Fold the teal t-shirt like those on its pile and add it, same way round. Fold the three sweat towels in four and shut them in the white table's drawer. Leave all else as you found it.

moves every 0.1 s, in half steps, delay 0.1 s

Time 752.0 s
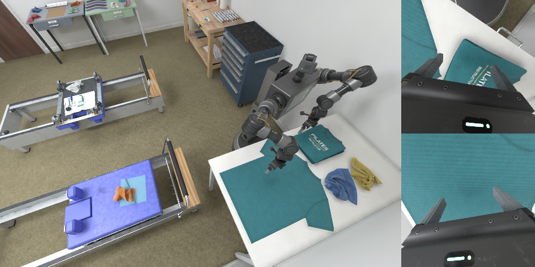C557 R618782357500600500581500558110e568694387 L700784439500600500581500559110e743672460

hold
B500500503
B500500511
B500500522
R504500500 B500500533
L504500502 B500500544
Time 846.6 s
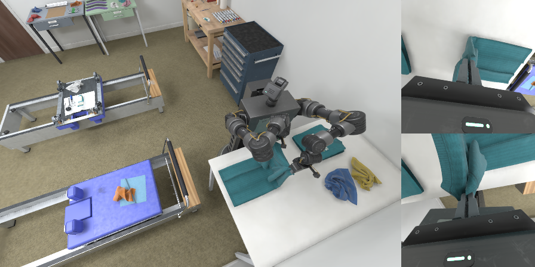C557 R617756394506599512406510466004e567680343 L637756341500600500406500466004e688675375

R518500504500492500500 L532500508500492500500 B500500478
R520498504500492500500 L536498510500490500500 B500500477
R518498502500492500500 L536500510500490500500 B500500476
R518500504500490500500 L536500510502490498500 B500500476
R518500504500490498500 L536500510502492498500e532494512 B500500476
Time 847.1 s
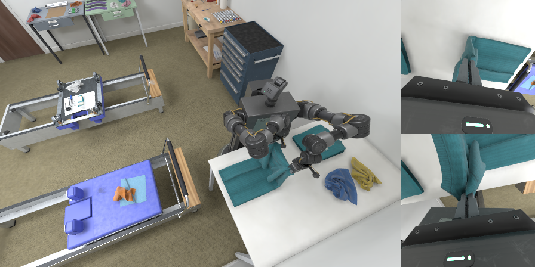C557 R617756394506599512406509467004e563680348 L636756340500600500406500466004e690675370

R520500504500490498500 L538498510500490500500 B500500475
R522500504500490500500 L540498510500490500500 B500500475
R522500504500490500500 L542498510500490500500 B500500474
R522500504500490500500 L540500510500490500500 B500500475
R520500504500490500500 L540500510500490500500 B500500475
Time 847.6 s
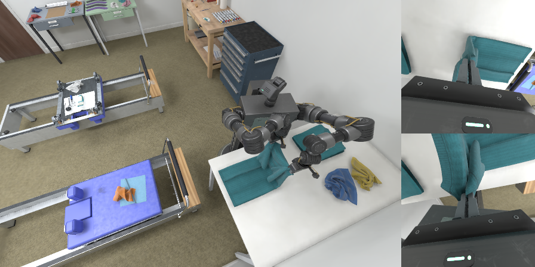C557 R617756394506599512406510467004e559680353 L636756340500600500406500467004e692675365

R522498504500490500500 L540500512500490498500 B500500475
R520498504500490500500 L540500512500490498500 B500500476
R520500504500490500500 L538500512500490500500 B500500477
R520500504500490500500 L540498510500490500500 B500500477
R522500504500492500500 L538498510500490500500 B500500478
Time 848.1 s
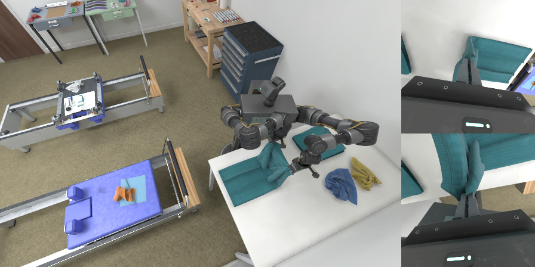C557 R617756394506599512406509467004e556680359 L636756340500600500406500467004e694676360

R520500504500492500500 L536500510500490500500 B500500479
R518500504500492498500 L534500510500492500500 B500500480
R518500504500492498500 L534500508500492500500 B500500481
R516498504500492500500 L532500508500492500500e530498512 B500500482
R516498504500492500500 L530500508500492498500e528496512 B500500484
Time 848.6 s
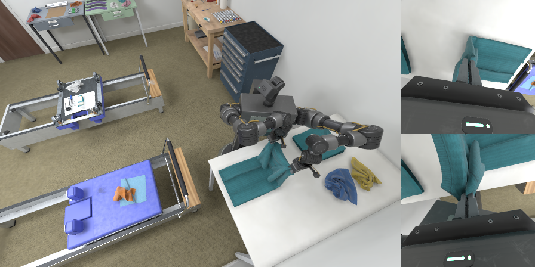C557 R617756394506599512406510467004e554680364 L637756341500600500406500466004e696677356

R514500504500492500500 L528498508500492498500e526498510 B500500486
R514500502500492500500 L528498508500494500500e526502510 B500500487
R512500502502494500500 L524500508500494500500e526502508 B500500488
R512500502502496500500 L522500506e520502506 B500500490
R510500502500496500500 L518500504502496500500e518500506 B500500492
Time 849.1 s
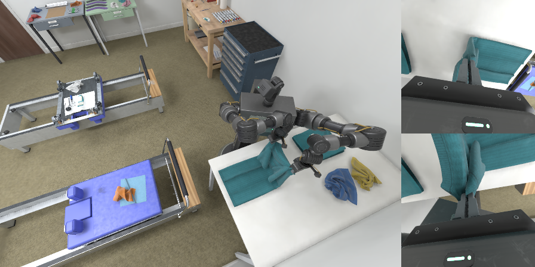C557 R618756394506599513407510465004e554679368 L638756341500600500406500465004e698677354

R508500502500496500500 L516500504502496500500e516502506 B500500494
R508500502500496500500 L514500506500496500500 B500500495
R506500502 L510498504
R504498502500498500500 L508498502500498500500
R504498502500498500500 L506500502
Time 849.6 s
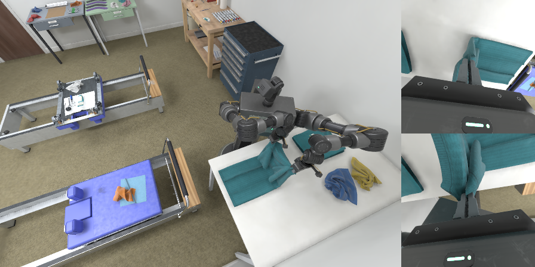C557 R619756394505599513407510464004e555679370 L640756341500600500407500464004e700677353

L506500502500498500500
hold
R500500500
hold
hold
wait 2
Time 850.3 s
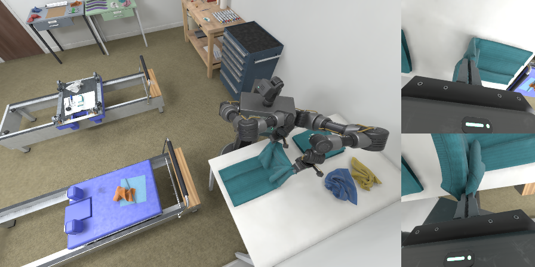C557 R620756394505599513407510463004e555679370 L641756342500600500407500463004e702677353

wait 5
R488500496e484488506 L488500496e488488502
R474500490500500498500e468478510 L474500490e472476506
R458498484498500496500 L458498486e452466508
R446498482498500496500 L446498482e444472502
R440500478498500496500 L442498478e440486492
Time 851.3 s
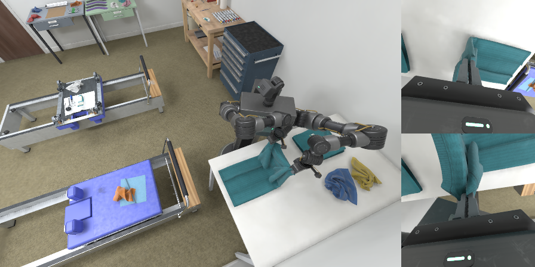C557 R616756392506599512408511463004e549676371 L637756340500600500407500463004e696673354

R442502476 L442502476e440496486
R446506478498500498500 L446508476
R448512480496500498500 L448514478
R448522482494500496500 L448522480
R450532482 L450530482
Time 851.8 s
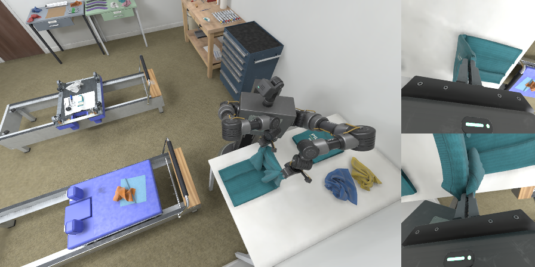C557 R601757386509599510408512463004e533678370 L622757334500600501407500463004e681672351

R454538482496500498500 L454536482
R456540482496500498500 L458540482
R458540484496500498500 L460540482
R458540484496500498500 L458540484
R456540484498500498500 L456540484
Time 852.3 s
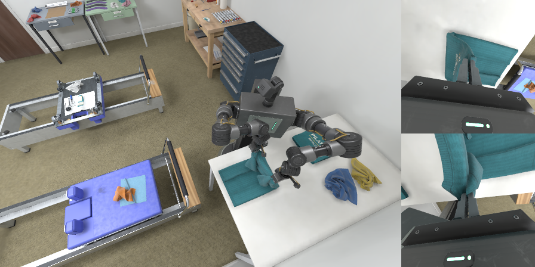C557 R589767382512599506408514463004e520686367 L610767329500600501407500463004e668679345

R458540484 L456540484
R458542484 L458542484
R460542484 L460542484
R462542486 L462544484
R462544486e466532502 L462544484
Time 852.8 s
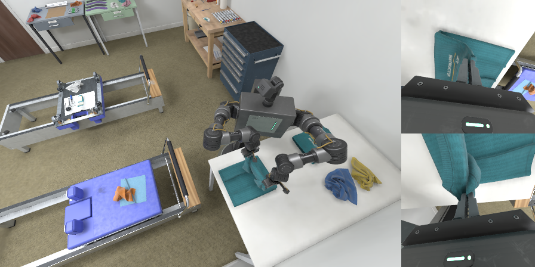C557 R578778377513599506408514462004e509696366 L599778325500600500407500463004e656687341

R462544484 L462544486
R462546484 L462546486
R462546486 L464546486
R462546486 L464546486
R464546486 L462546486
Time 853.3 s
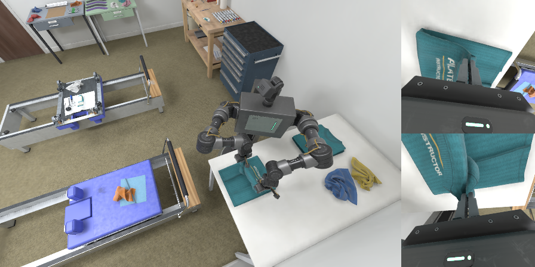C557 R568790373513599506408514462004e500706366 L589790321500600500407500463004e644697339

R464546486 L462548486
R464548486 L464548486
R464548486 L466548486
R466548488 L468548486
R468546488 L468546488
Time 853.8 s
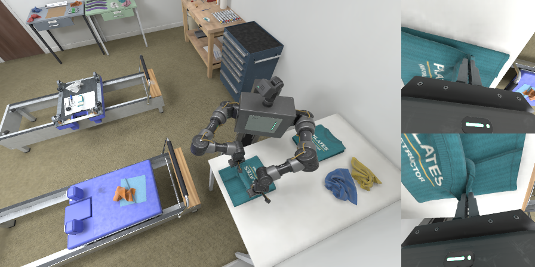C557 R558802369513599506408514462004e491717368 L580802317500600501407500463004e633708340

R474540490 L474538490
R482530494 L480528492
R492514496 L490516496
R498504498
hold
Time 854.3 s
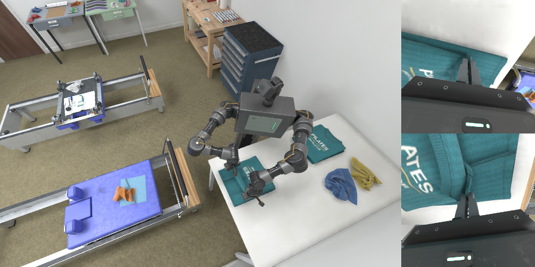C557 R553811367513599506408514462004e486725371 L574811314500600500407500463004e625716342

hold
hold
hold
L502500498
hold
hold
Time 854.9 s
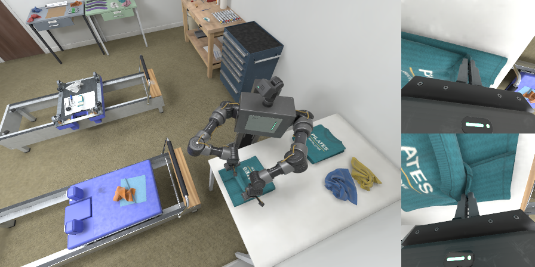C557 R553811367513599506408514462004e486725371 L574811314500600500407500463004e625716342

hold
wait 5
R494508500 L494508496
R488516500498502500500 L490514494
R488518498 L490516496
R492512498500500500514 L492512498498500498514e488520504
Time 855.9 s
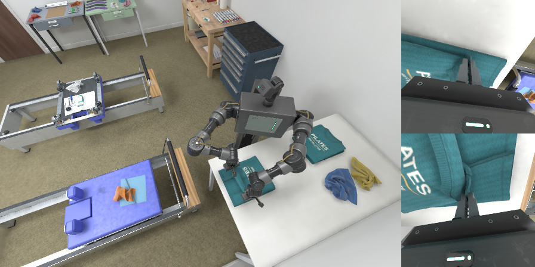C557 R551813367513599505408514463004e485726371 L573813313500600500407500462004e623718342

R492504498 L492506496
R492498498500500500522 L492500496500498500522
R492492498 L492490496
R496484498 L494482500
R502472500498500506500e518462490 L502472502
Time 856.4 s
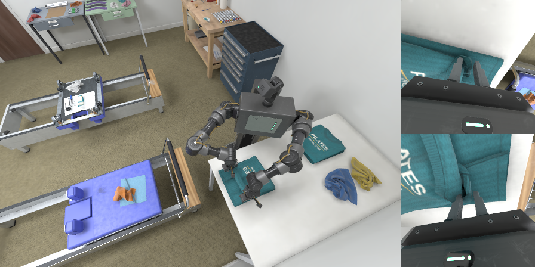C557 R549813366513599505408514463026e483727373 L571813313500600500408500462026e620721343

R512462502496500512494e536442478 L510462506500500500490
R530456502494500514500e560430468 L524458514500500500490
R546462506496500514485e582428462 L540462522500500500484
R558472508496500512500e596442458 L552470530
R568486510496500510490e600468458 L558486536500500500489
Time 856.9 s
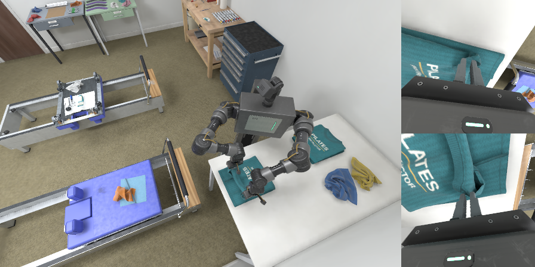C557 R556804367504600501407504463010e495713367 L576804316500600499408500462010e627712341

R568496510e588490466 L562498538
R560504510e570500476 L558506536
R536506508 L536504522
hold
hold
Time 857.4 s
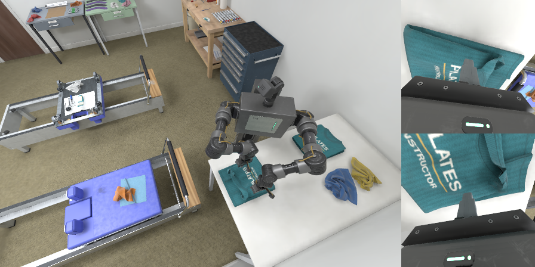C557 R570804369500600499407500463000e515709360 L589803324500600499408500462000e643708336

L498500500
hold
hold
R502498498 L504500500
hold
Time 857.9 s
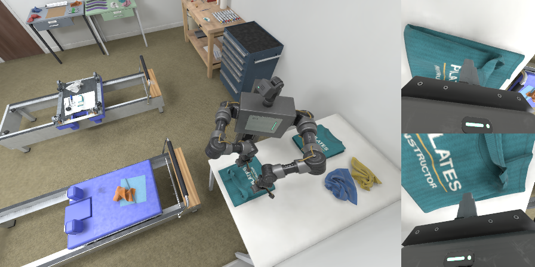C557 R569804369500600500407500463000e515709360 L589803324500600500408500462000e643708336

hold
L500500500
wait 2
R492522490 L494522504500502502500
R484542480502498502500 L486544508
R478550476 L478552508
